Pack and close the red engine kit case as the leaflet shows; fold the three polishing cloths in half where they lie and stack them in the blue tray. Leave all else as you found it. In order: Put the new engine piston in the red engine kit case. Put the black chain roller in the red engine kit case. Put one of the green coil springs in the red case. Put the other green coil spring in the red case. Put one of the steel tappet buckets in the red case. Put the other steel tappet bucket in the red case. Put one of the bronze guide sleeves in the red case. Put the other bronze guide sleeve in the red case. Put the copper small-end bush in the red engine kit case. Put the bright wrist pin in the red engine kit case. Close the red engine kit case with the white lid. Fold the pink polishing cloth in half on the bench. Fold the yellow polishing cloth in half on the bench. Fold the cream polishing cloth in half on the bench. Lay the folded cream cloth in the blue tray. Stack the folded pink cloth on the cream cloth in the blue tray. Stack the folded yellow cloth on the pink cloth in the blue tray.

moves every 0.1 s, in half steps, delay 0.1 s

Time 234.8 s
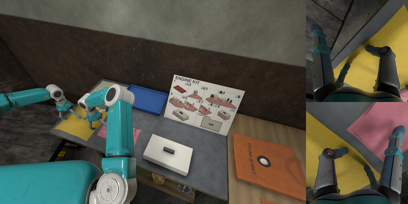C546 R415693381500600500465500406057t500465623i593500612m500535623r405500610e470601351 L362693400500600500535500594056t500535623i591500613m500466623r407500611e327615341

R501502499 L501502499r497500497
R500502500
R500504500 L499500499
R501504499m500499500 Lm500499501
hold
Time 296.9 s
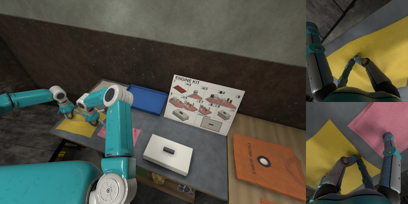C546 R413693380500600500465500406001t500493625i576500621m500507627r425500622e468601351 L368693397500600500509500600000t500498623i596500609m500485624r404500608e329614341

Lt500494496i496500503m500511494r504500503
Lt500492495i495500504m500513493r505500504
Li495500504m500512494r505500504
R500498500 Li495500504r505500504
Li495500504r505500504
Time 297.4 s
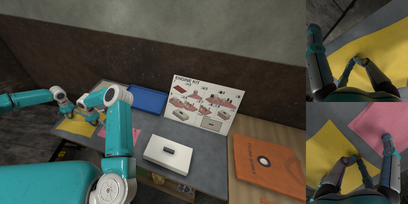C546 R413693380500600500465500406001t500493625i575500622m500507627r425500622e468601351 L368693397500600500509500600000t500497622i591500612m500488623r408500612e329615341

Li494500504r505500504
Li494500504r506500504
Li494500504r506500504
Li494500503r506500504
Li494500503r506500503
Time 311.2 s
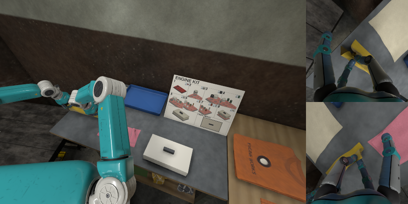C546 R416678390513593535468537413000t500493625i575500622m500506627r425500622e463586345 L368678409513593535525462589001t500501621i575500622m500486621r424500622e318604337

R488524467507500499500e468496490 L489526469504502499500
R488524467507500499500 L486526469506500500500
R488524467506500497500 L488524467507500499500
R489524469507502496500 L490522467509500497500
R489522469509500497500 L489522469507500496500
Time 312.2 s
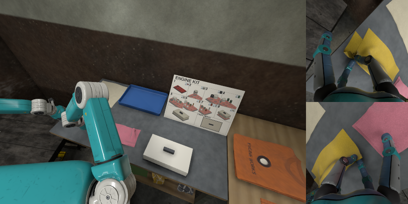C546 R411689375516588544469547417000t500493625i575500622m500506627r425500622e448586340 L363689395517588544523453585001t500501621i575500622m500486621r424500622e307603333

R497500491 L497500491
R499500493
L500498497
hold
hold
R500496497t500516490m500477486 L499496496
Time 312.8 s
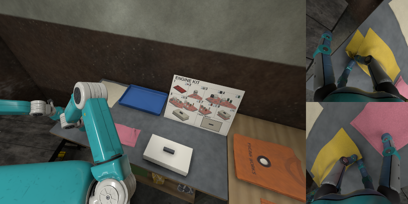C546 R410690374516588544469547417000t500493625i575500622m500506627r425500622e448587340 L362690394517588544523454585001t500501621i575500622m500486621r424500622e306603332

R499494496t500508494i506500497m500487491r494500498 Lt500500498i505500497m500506497r495500498
R499494493t500493497i514500492m500506496r487500493 L497494494t500515501i513500493m500495500r486500492
R497494491t500483499i514500491m500519497r484500490 L497494491t500524502i516500490m500488502r484500491
R497494491t500481499i511500493m500522497r487500491 L497492491t500521501i514500491m500486502r486500491
R497492491t500485500i511500492r489500492 L499492493t500515501i511500492r490500492
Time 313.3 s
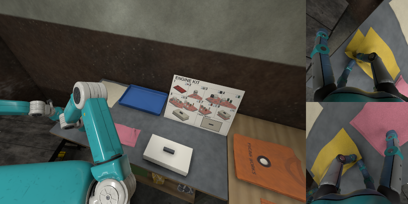C546 R410689373516589544469547417017t500483623i587500616m500514623r413500615e447586340 L362689393516588544524454585023t500517623i588500615m500481622r411500615e305602332

R497492491t500494500i507500494m500509500 L499492493t500506500m500495501
R499490493i505500496 L499490490
R499488493 L497488491r498500498
R497486491 L497486491r498500498
R497482491 L499482493r498500498
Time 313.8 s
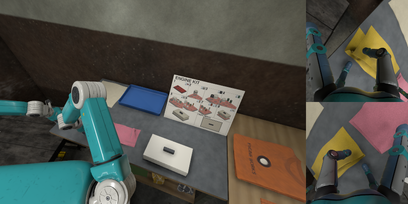C546 R409687371516588544469547417040t500473623i596500608m500527623r404500609e447584339 L361687391517588544523454585040t500526623i596500609m500473623r407500612e303601330

R499476493 L499476493e499480493
R500470494 L499470493r498500498
R500466494 L500466494r496500496
R499466496 L500466497
R499470496 L499468499
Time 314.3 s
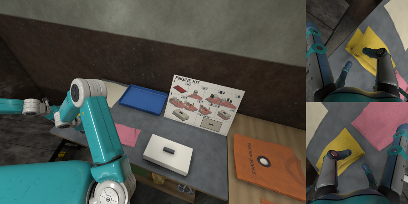C546 R409680370516588544469547417040t500473623i596500609m500527623r404500609e449579337 L361681390517588544523454585040t500526623i596500609m500473623r408500613e303596328

R500474497 L500474497
R501480499 L501480499
R501488499 L500488500
hold
R499496499
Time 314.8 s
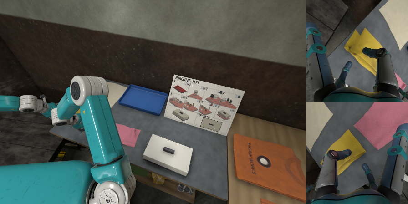C546 R409676370517588544469547417040t500473623i596500609m500527623r404500609e451577336 L361676390516589544524454585040t500526623i596500609m500473623r408500612e302594327

L500496497
hold
hold
B501500499
B509500491
B524499476
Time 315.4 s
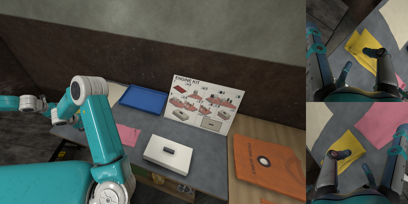C546 R409676370517588544469547417040t500473623i596500609m500527623r404500609e451577337 L361676390517588544524453585040t500526623i596500609m500473623r408500612e302594329

R501502504 L503502506 B538499459
R504504507 B547498450
B549497446
B545496457
B534494477
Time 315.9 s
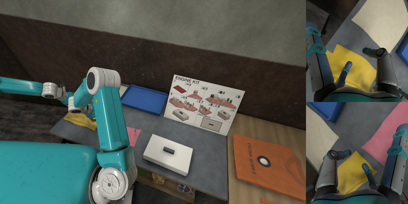C546 R428676391524588540455547424040t500473623i596500609m500527623r404500609e464577351 L384676419524588540539454580040t500526623i596500609m500473623r408500612e317594372

B518493498
R497492491 L496492490
hold
L500496497
hold
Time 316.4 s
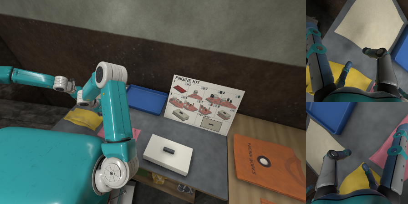C546 R430675397525588540453547425040t500473623i596500609m500527623r404500609e465577356 L387675426525588540540453579040t500526623i596500609m500473623r408500612e317594377

hold
hold
hold
R500498500
hold
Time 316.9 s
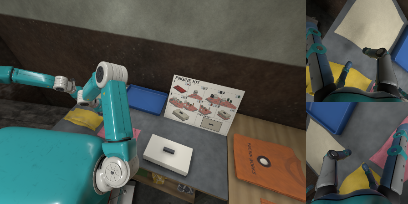C546 R430676398525588540453547425040t500473623i596500609m500527623r404500609e465577356 L387676427525588539540454579040t500526623i596500609m500473623r408500612e317594377

Rt500499499m500501500 Lt500501500m500499500 B500500500
hold
R500498500500498500500t500499500 L499498499500498500500
R497498497499494499500 L496498496499494499500
R496498496496488499500 L496498493496488499500
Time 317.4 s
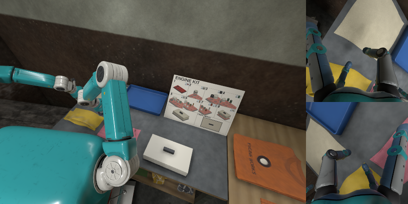C546 R430676398525588540454547424042t500472623i596500609m500528623r404500609e465577356 L387676427525589539539454580041t500527623i596500609m500473623r408500612e317594377

R493500499496484499500 L496500493496484499500
R492502500494480497500 L494502491494480497500
R489502497492474497500 L492500489492474497500
R487502498492470497500 L487502487492470497500
R487504498492468497500 L489502486492468497500
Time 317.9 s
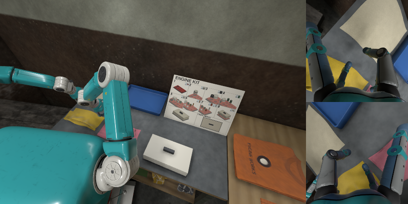C546 R428677398519590538471543414042t500472623i596500609m500528623r404500609e467579358 L385677425519590538522458588041t500527623i596500609m500472623r408500612e317594377

R486504497489466497500 L487504487489466497500
R484502498489464497500 L487504487487464496500e507496501
R486504497490464496500 L487504487490464496500
R486504497490464496500 L487502487490464496500
R484504498489464497500 L487504484489466497500
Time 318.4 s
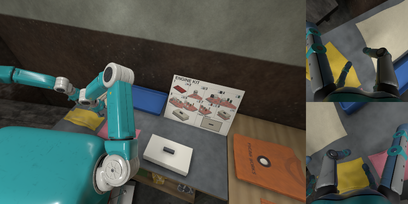C546 R424679397510593534502534406042t500472623i596500609m500528623r404500609e471582360 L381679421510593534491467594041t500527623i596500609m500472623r408500612e318593377

R484504498489466497500 L489504486489466497500
R486504497489466497500 L489504486490466496500
R486504497490464496500 L487504487490464496500
R487504498490464496500 L487504487489464497500
R487506498489466497500 L487504487489464497500
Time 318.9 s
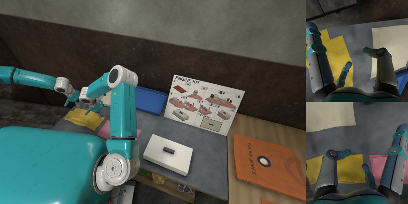C546 R419681397503596526534524409042t500472623i596500609m500528623r404500609e474587363 L378681418503596527459477588041t500527623i596500609m500472623r408500612e318594378

R487506498489466497500 L487504487490466496500e503498500
R489506497490464496500 L489504489490466496500
R490508498490464496500 L490506490490466496500
R492508500489464497500 L492508491489464497500
R493510499489464497500 L493510493489464497500
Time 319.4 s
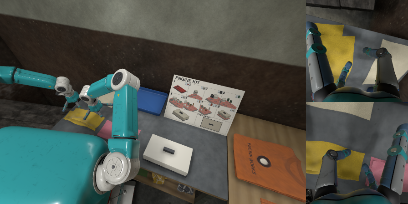C546 R416683397499599517562514423042t500472623i596500609m500528623r404500609e476594365 L375683415499599517432487572041t500527623i596500609m500472623r408500612e318595378

R494510497489466497500 L494510494490466496500
R493510499490466496500 L494510494490466496500
R493512499492466497500 L494512494490466496500
R496512499492466497500 L496512496490468496500
R500510500492470497500 L497510497492472497500
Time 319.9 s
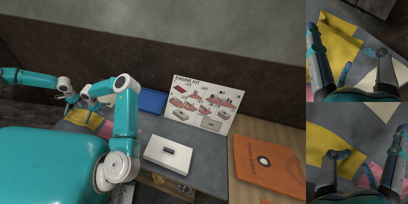C546 R414687396499600507584505446042t500472623i596500609m500528623r404500609e475601368 L373687413499600507412495547041t500527623i596500609m500472623r408500612e319598379

R499508499492474497500 L499510499492476497500
R499506499493480499500 L499508499494480497500
R500504500496486499500 L500504497496486499500
R500502497499492499500 L500502497497490500500
R500498497500496500500
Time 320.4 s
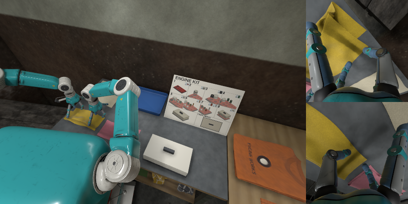C546 R414689397500600500593500463042t500472623i596500609m500528623r404500609e475605368 L373689413500600500405500530041t500527623i596500609m500472623r408500612e319600380

R501498499500498500500
L499498499
hold
hold
R499496499
hold
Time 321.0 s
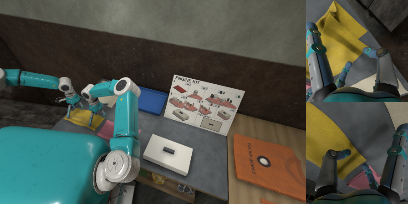C546 R414690397500600500593500464042t500472623i596500609m500528623r404500609e475605368 L373690413500600500404500529041t500527623i596500609m500472623r408500612e319601380

hold
R499498499 L501498499
R499500499 L501500499
R497502500 L501502499
R497504500 L500504497
R496504501 L500504497
R496504501 L501504496
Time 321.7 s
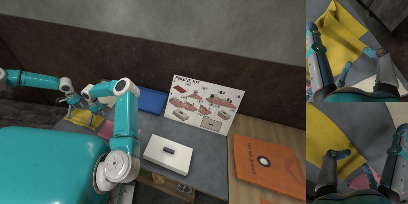C546 R414691397500600500593500464042t500472623i596500609m500528623r404500609e474607369 L373691413500600500404500528041t500527623i596500609m500472623r408500612e320601380

R497504500 L500504497
R497504500 L500504497
R499502499 L501502499
R499502499 L501500499
L499500499
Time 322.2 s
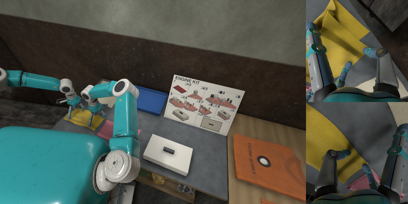C546 R413692397500600500593500464042t500472623i596500609m500528623r404500609e473608369 L373692413500600500404500528041t500527623i596500609m500472623r408500612e320602381

R500500497 L499500499
hold
L500500497
R500498500
hold
hold
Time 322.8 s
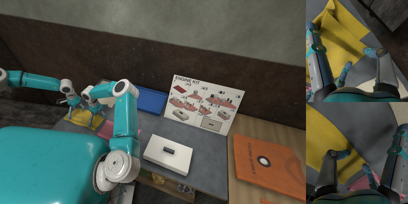C546 R413693397500600500593500464042t500472623i596500609m500528623r404500609e473608369 L374693413500600500404500528042t500527623i596500609m500472623r408500612e320602381

L499500499
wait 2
R497498500t500505500m500496500 L503500497t500495500m500505500
R494498500 L506500497
R493498501t500505500m500496500 L507500496t500495500
R493498501t500505500m500495500 L507500496500498500500t500495500m500504500
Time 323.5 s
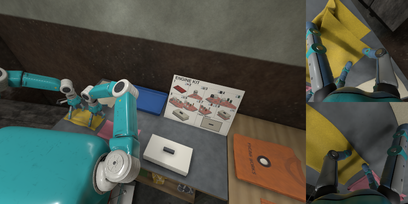C546 R412693397500600500593500464036t500476623i596500609m500525623r404500609e472609369 L374693412500600500404500528035t500524623i596500609m500475623r408500612e321603381

R493498501t500505500 L507500496t500495500m500504500
R493498501t500505500m500495500 L507500496t500499499m500504500
R493498501t500505500m500495500 L510500496m500504500
R493498501t500505500m500495500 L510500496t500500499m500504500
R490498501t500505500m500494500 L510500496m500504501
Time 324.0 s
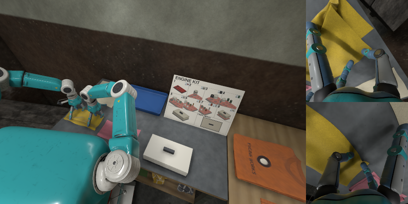C546 R411693398500600500593500464025t500483623i596500609m500522624r404500609e470609369 L376693412500600500404499528028t500524623i596500609m500482622r408500612e322603381

R490498501t500505500m500493499 L509498497t500499500m500503501
R493498501t500505500m500493499 L510498496t500499500m500503501
R493498501t500505500m500492499 L510500496m500504501
R493498501t500505500m500493499 L510500496m500504501
R493498501t500505500m500494500 L510500496m500504500
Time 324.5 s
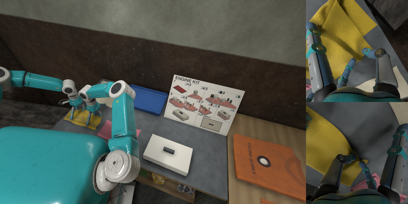C546 R409693399500600500593500464010t500491623i596500609m500515624r404500609e468610369 L378693411499600500404499528024t500526624i596500609m500489623r408500612e323603382

Rt500505500m500494500 Lm500505500e506496500
Rt500506500m500494500e497494497 Lm500504500
Rt500506499m500498499 Lm500504500
Rm500495498 Lm500505501
Rt500509495i499500501m500487494r501500501 Lm500506502
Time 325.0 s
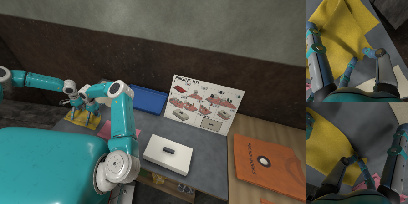C546 R408693399500600500593500464004t500495625i596500609m500513625r404500609e467609368 L379693411500600500404500528017t500525624i596500609m500494624r408500612e324602382

Rt500512492i497500503m500481490r504500503 Lm500507501
Rt500515490i494500505m500478487r505500504 Lt500496499m500506498
Ri493500505r505500504 Lt500492497i499500501m500510492r498500498
Rt500513492i494500505r505500504 Lt500496500i500500499m500501500r496500496
Ri495500504r505500504 Lt500496501
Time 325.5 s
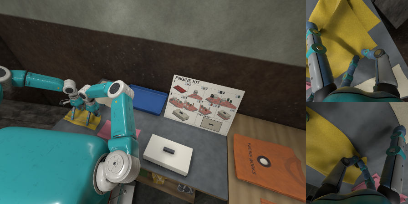C546 R408693399500600500593500464000t500497624i590500614m500510624r409500613e467610368 L379693411500600500404500528005t500520622i596500609m500502623r408500612e324602382

Ri494500504r506500504 Lt500499500m500502500r496500496
Ri495500503r506500504 Lt500493497i499500500m500510495r498500498
Rr506500504 Lt500488494i498500502m500517490r501500501
Ri496500502r506500503 Li496500503m500517490r503500503
Ri495500503r505500503 Li496500503r504500503
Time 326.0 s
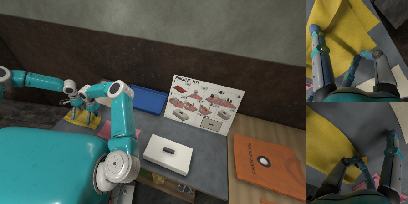C546 R408693399500600500593500464000t500497624i584500618m500510624r417500618e467610368 L379693411500600500404500528000t500515621i591500613m500506622r409500613e324602382

Li496500503r504500503
Ri496500502r504500502 Lt500503502i499500501m500494503r501500500
Ri498500501r502500501 Lt500499502i508500493m500495503r492500493
Lt500498501
Ri499500500r501500500 Lt500496501
